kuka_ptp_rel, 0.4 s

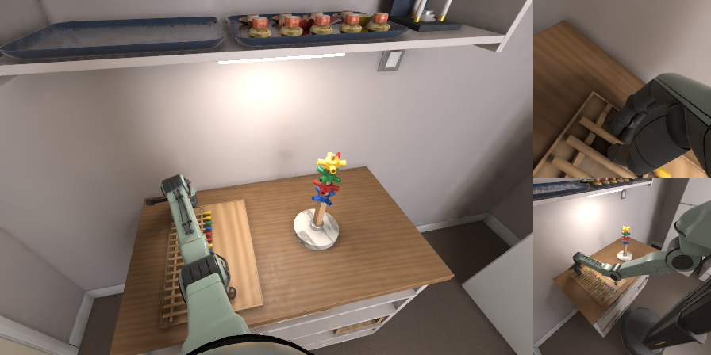R joints -16 42 55 -7 -70 16, 783 196 29, -15 0 -99, 99 2 -15, 12, tips 20 41 149, 31 72 150, 8 72 150, -13 48 80. Torso joints 696. Base. Head -11 43. Camera 111 -16 821, 72 -14 -68, -19 -98 0

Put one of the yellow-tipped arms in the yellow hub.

GRIP(4.4)
SET_index({index_x 0.1, index_y -6.1, index_z 0.1})
SET_middle({middle_x 0.0, middle_y -7.9, middle_z 0.1})
